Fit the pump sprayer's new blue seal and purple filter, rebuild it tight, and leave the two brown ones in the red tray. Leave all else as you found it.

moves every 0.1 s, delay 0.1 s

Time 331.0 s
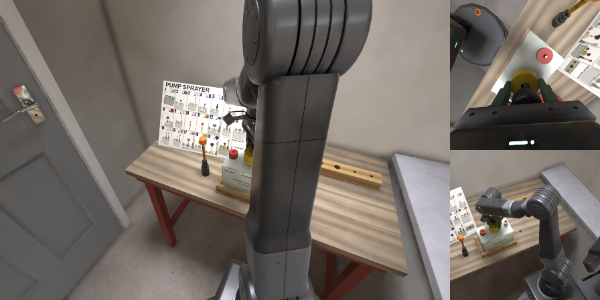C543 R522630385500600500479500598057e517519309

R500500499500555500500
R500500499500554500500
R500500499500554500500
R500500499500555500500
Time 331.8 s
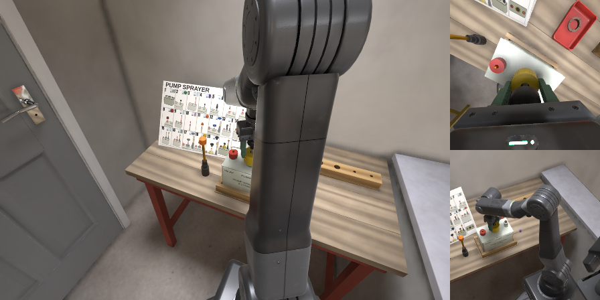C543 R522630385500600500599500512057e517519309

R500500499500555500500
R500500499500555500500
R500500499500554500500
R500500499500554500500
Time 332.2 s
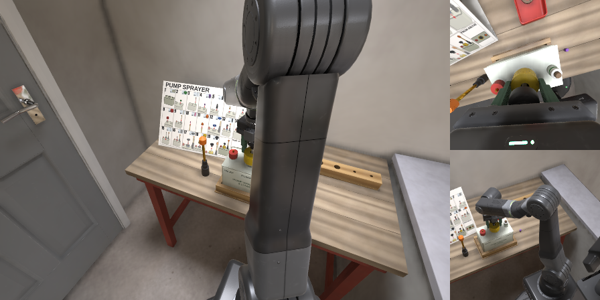C543 R522631385500600500575500434057e517519309

R500500499500555500500
R500500499500555500500
R500500499500554500500
R500500499500554500500
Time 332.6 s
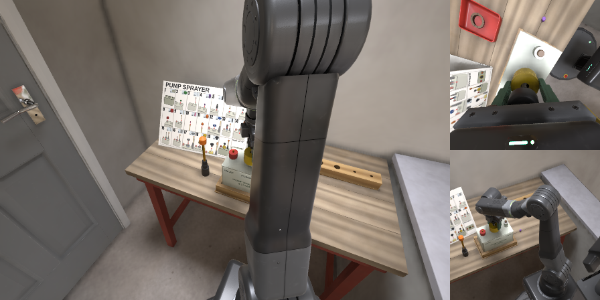C543 R522631385500600500501500400057e517519310

R500500499500555500500
R500500500500555500500
R500500500500554500500
R500500499500551500500
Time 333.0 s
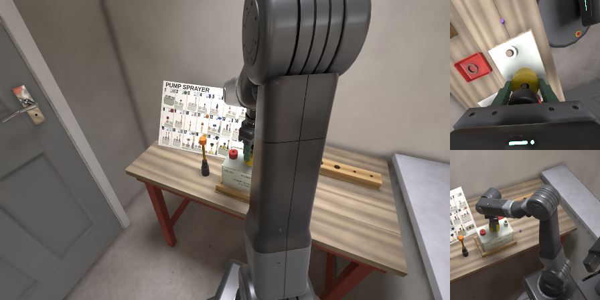C543 R522631385500600500427500432057e517519310

R500500499500532500500
hold
hold
R500500499500500500500
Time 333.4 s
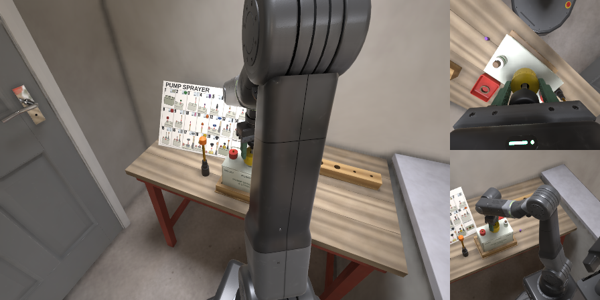C543 R522631385500600500407500464057e517519310

hold
R500500499500500500516
hold
hold
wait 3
